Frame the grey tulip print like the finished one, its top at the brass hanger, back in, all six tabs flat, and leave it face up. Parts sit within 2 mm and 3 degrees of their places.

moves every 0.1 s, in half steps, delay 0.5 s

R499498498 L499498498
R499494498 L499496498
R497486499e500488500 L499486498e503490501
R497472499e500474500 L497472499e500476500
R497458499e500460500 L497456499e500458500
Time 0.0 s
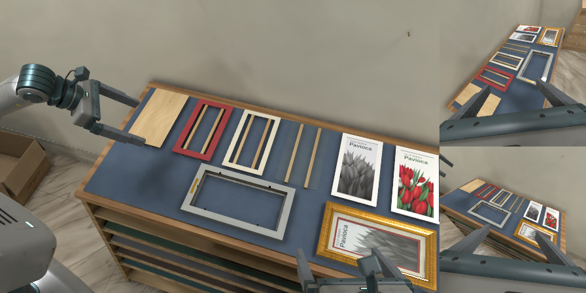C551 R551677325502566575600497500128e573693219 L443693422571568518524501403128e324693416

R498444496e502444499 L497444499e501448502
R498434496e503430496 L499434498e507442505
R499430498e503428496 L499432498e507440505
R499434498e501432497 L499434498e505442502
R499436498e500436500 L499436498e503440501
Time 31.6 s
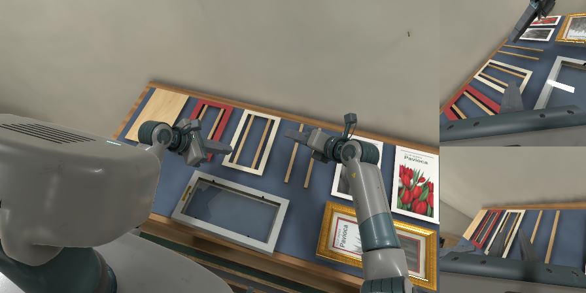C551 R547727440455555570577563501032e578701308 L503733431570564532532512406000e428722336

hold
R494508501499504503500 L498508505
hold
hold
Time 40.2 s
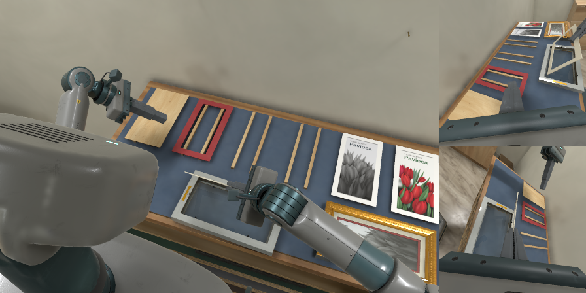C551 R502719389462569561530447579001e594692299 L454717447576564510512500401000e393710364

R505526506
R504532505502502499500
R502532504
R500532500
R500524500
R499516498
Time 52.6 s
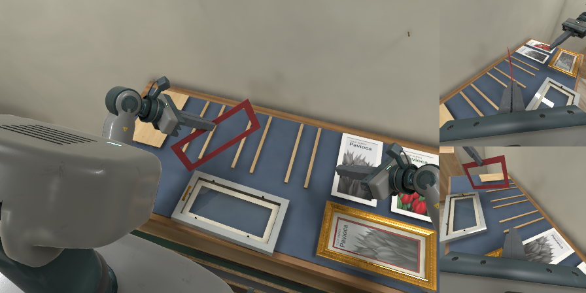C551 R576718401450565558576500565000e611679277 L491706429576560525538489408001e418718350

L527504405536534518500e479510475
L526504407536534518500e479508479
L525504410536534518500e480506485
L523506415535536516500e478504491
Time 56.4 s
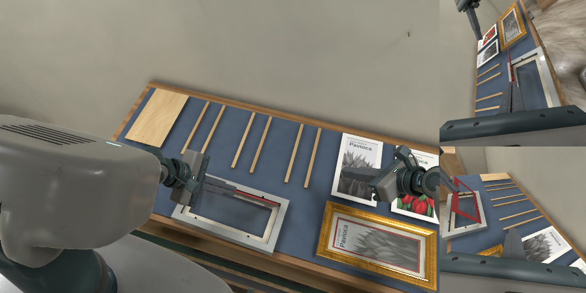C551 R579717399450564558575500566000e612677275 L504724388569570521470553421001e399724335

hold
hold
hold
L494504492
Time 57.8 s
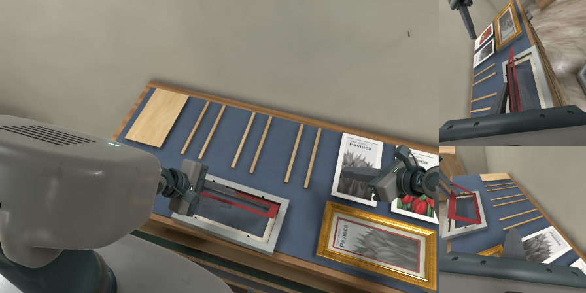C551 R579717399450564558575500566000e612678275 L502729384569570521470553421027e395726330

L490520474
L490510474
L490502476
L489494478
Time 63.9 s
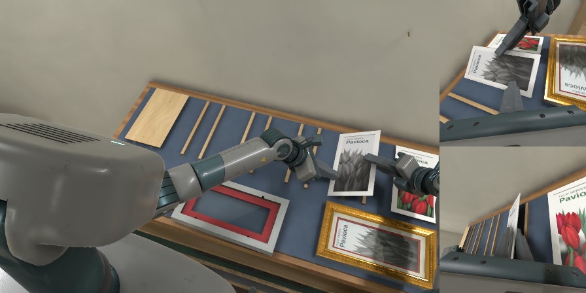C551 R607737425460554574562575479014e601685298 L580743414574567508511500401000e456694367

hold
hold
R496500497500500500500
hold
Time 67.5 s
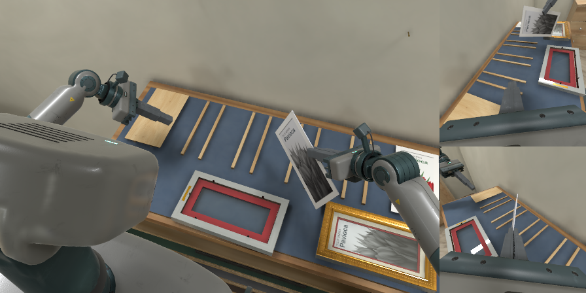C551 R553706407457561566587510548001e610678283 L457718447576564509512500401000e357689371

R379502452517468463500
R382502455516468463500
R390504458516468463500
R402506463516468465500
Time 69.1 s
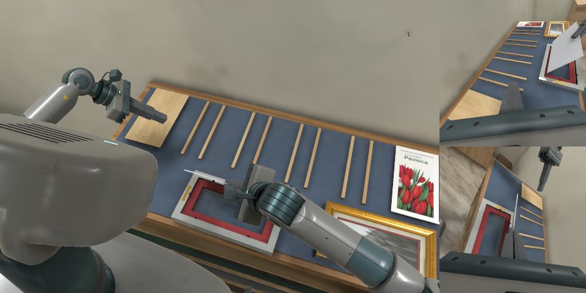C551 R501716388463569563530445578001e594691301 L454718448576564509512500401000e356688371

hold
hold
hold
R503498496 L503498496
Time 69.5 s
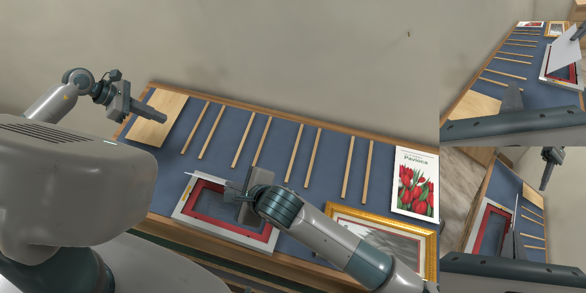C551 R501718388463569563529445578001e594692300 L454718448576564509512500401000e356688371

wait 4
R504504503498500501500 L502496499
R504512505497500504500
R505520506
R504526505497500504500 L501498497
R503526501
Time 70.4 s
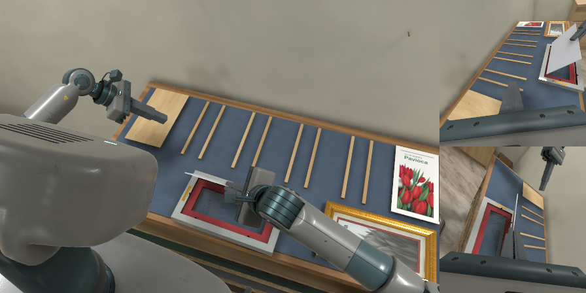C551 R501718388463569563529445578001e594692300 L454718447576564509512500401000e356688371

R502524499
R501518497
R501514497
hold
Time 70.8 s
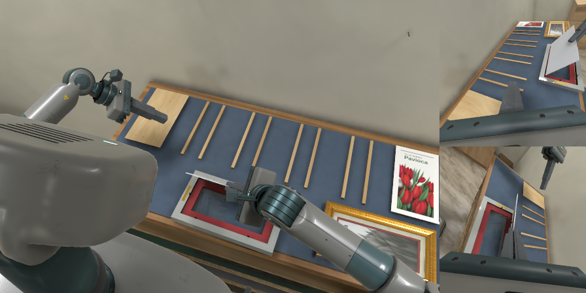C551 R502720389462569562530446579001e595692299 L454718448576564509512500401000e356688371

R501506497
hold
R501500497500500500526
hold
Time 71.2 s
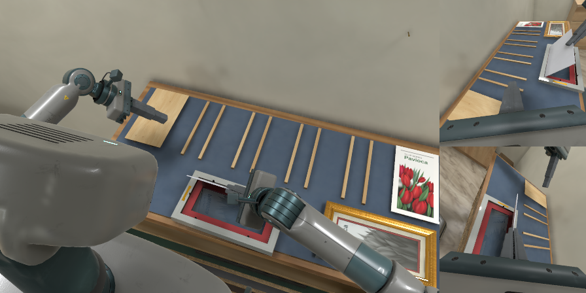C551 R502723389462569561530447579001e594693298 L454718447576564509512500401000e356688371

hold
hold
hold
R498504492
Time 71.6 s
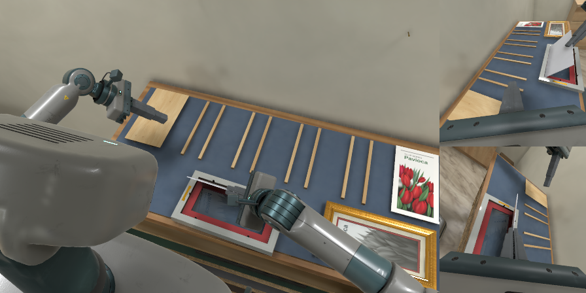C551 R502725389462569561530447579003e594694297 L454718447576564509512500401000e356688371

R494512483
R491522473
R489530468
R488536466
R489540468
R489544468
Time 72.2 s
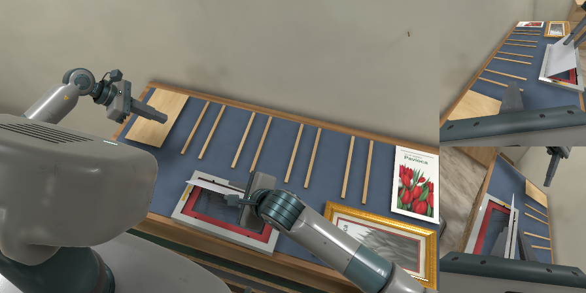C551 R502725389462569561530447579027e594694297 L454718447576564509512500401000e356688371

R490544471
R490546471e491516473
R491544473e492514475
R491534473
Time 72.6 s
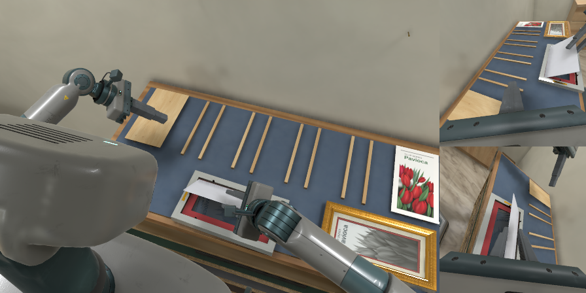C551 R500730384462569561530447579027e593696293 L454718447576564509512500401000e356688371

R491522473
R491510473
R490502474
R490494476e489512481
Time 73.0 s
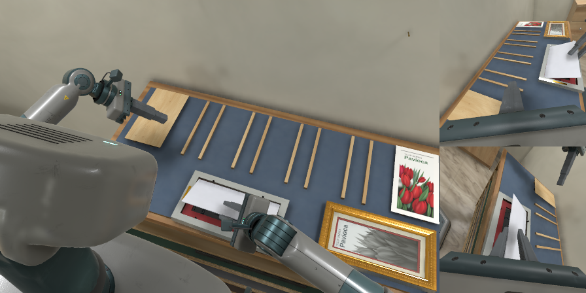C551 R499737380462569561530447579027e591700288 L454718447576564509512500401000e356688371

R492488479e488514484
R496488487
hold
R500496496
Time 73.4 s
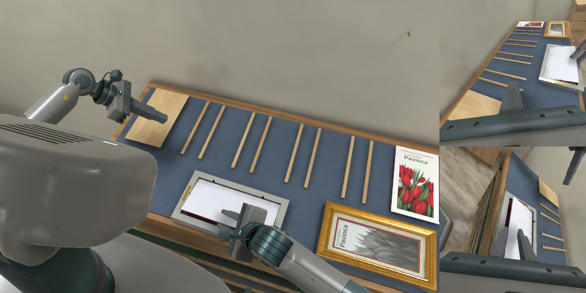C551 R497741376462569561530447579027e590702284 L454718447576564509512500401000e356688371

hold
R501498497
hold
R499496498500502500473 L499498498500500500532
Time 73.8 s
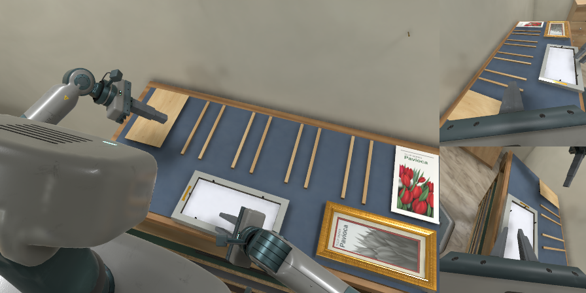C551 R496740374462569561530447579027e589703281 L454718447576564509512500401000e356688371

R497486504 L496498502497498499500
R492476511498502501500 L495500507494494496500
R487464524497502504500 L487502515488486495500
R479460535496504506500 L481504525483480493500
R467462556494506510500 L474508533478474491500
R455466573491508513500 L468510540474470488500e511508499
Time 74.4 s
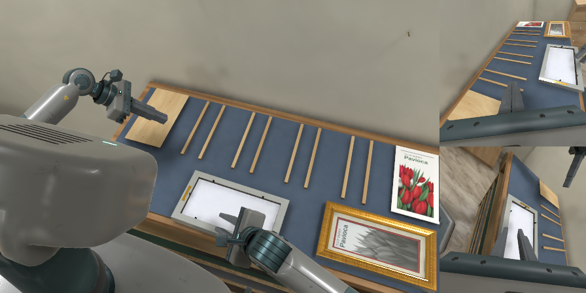C551 R496739373462569561530447579027e589704281 L454718447576564509512500401015e356688371

R444472596488510517500 L465512546472466487500e513510500
R434474612487512520500 L462512550469464486500
R430478621485514520500 L462512550469464486500
R427482624485514520500 L461512548469466486500
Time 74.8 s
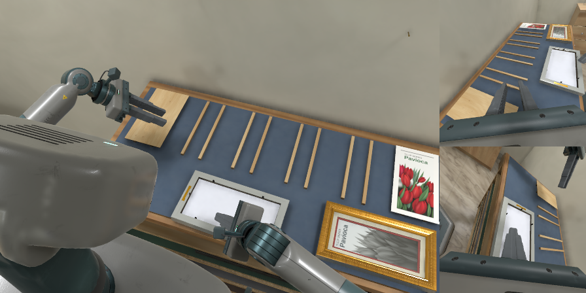C551 R494735376462570561532448579000e587704286 L453718450577563510518495402032e356688371

R427484624485514520500 L463514547469466486500
R428488626485514520500 L463514547470466488500
R428496626485514520500 L464514549470466488500
R428504626485514520500 L461516552470464488500
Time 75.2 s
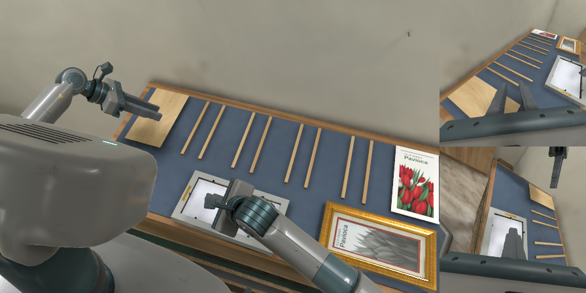C551 R487731390459570559540456580000e579705299 L447720457579560514533479408032e357689371

R427512624485514520500 L459516553467464487500
R427518624487514520500 L457518554467462487500
R429524624487514520500 L456520555467462487500
R430530621489514519500 L456522555467462487500
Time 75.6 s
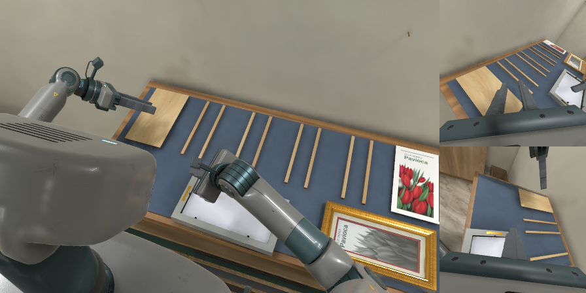C551 R475729410456570556550468580000e565705316 L441723465580557519546461421032e359689372

R435534614489512519500 L459524553469464486500
R443536601490512516500 L463526547472466487500
R455538582491510513500 L470530539475470490500
R465538561493510512500 L478530528480476492500
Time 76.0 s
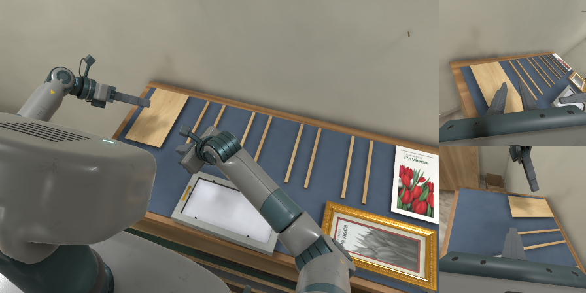C551 R464730430452570553559481578000e549702330 L435726473580555524557444439032e361689374

R478532542495508509500 L485530519484480494500
R485528529496506506500 L490526512488486495500
hold
R499508507 L498508501
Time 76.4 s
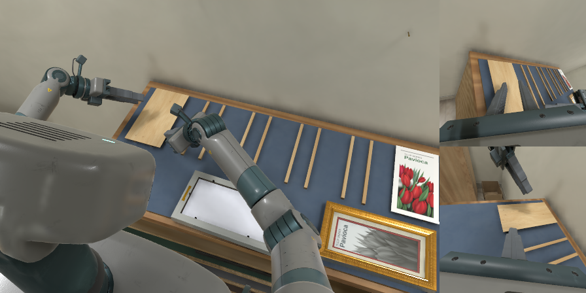C551 R453735449448568552565492575000e533696342 L428730482579554530562431462032e364687377

R500502500
hold
hold
hold
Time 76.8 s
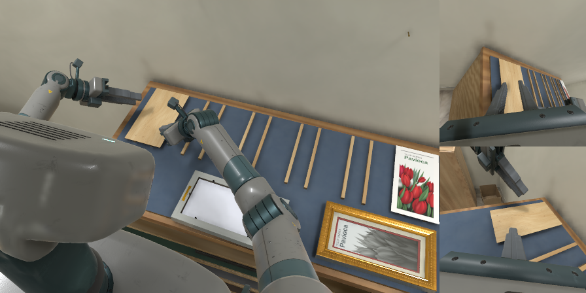C551 R448741458446567551569500573000e523691347 L425735486577554534562425477032e366687379

hold
R501508497
R501516497
R501524497
R503524496
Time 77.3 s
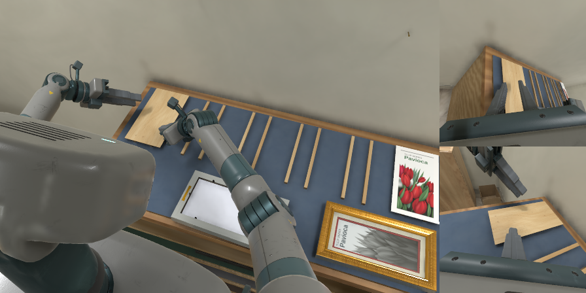C551 R447743459447567551569500572000e521690348 L425736487577554534562424479032e367687379

R503520496
R503518496 L503498496
L511508495
R501506497 L520520490
L533532486
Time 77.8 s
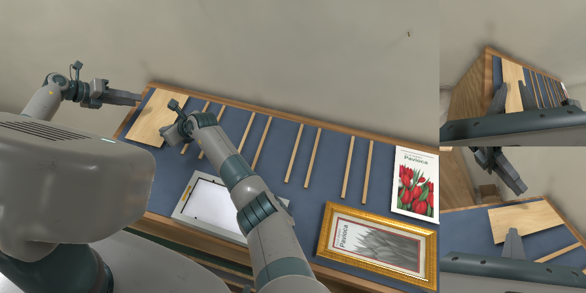C551 R447745459446567551569500572000e520690348 L425736487577554534562425479032e367687379

L541536484
L543530483
R503500496 L543516483
R506486495 L537490484
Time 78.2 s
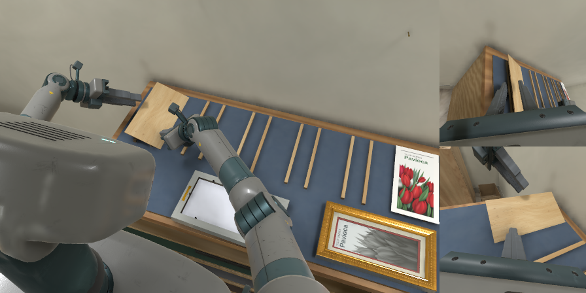C551 R447748459446567551569500572000e519690347 L425737487577554534562425479032e367687379

R514468493 L533464486500498500497e498508492
R530444488 L530450488
R545428483 L526448490500500500485
R560426477 L518460491
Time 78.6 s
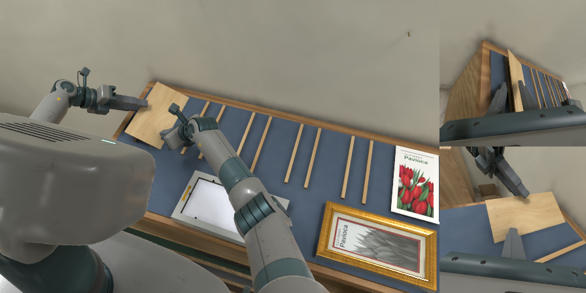C551 R447748459446567551569500572000e519690347 L430742485577554534562425479032e370690378

R567434474 L511474495
R553454481 L505486496
R531474487
hold
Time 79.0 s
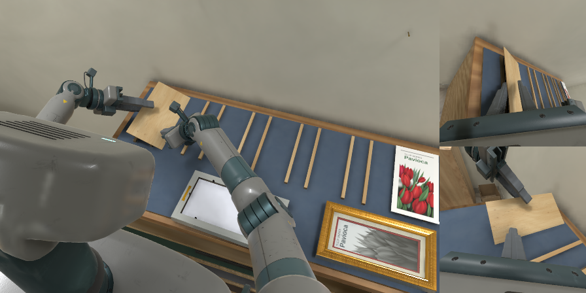C551 R449745459447567551569500572000e522690347 L436740483577554535562425479029e370692376

L501496497500500500486
hold
hold
hold
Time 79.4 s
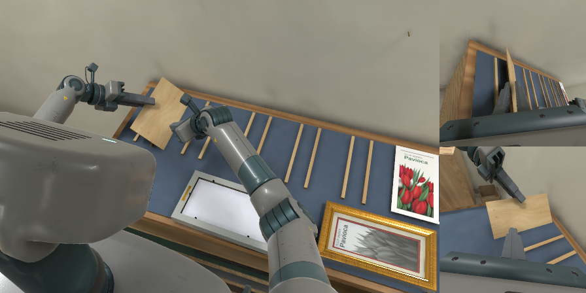C551 R458735455447567551569500572000e534692345 L438735482577554534562425479014e368692376

hold
hold
hold
R522494487 L500480496505504506500
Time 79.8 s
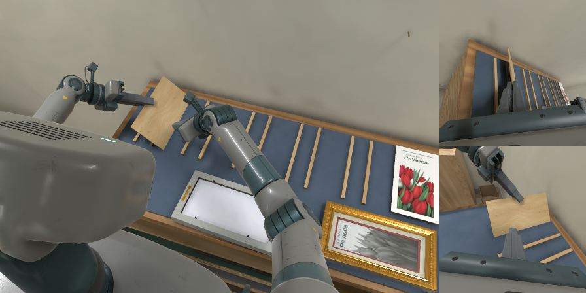C551 R460734455447567551569500572000e535692344 L438734482577554534562424479003e368691376

R549490476501502502500 L499456494511508508500
R586486458 L498432492516512510500
R613482445e594530446 L499420489520516508500
R629480437501502502500e604528436 L500426487520518508500
R638480435501502502500 L504442485519518506500
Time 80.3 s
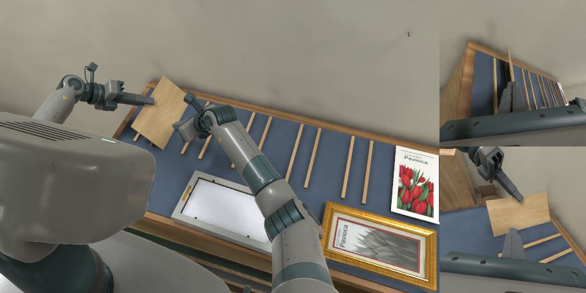C551 R460734455447567551569500572000e535692344 L438734482578553534561424479002e369691376

R638480435501504502500 L506454481517516507500
R638480435 L513464476517516507500
R637480433 L518468469518516509500
R638478433500502500500 L524470462520518508500
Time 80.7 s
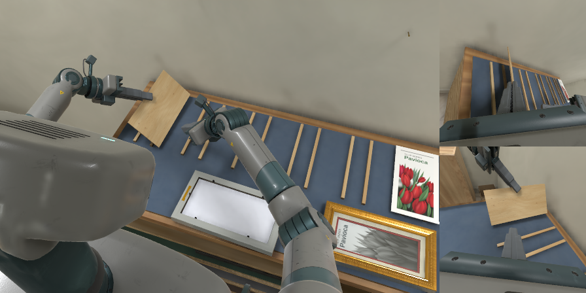C551 R470732450447567552570500572000e545695339 L438727482577554534564428471002e365689376

R638478433501502502500 L529472455520518508500
R639478434 L534472450520520508500
R638480435501502502500 L537474444520520510500
R638478437 L543474441520520510500
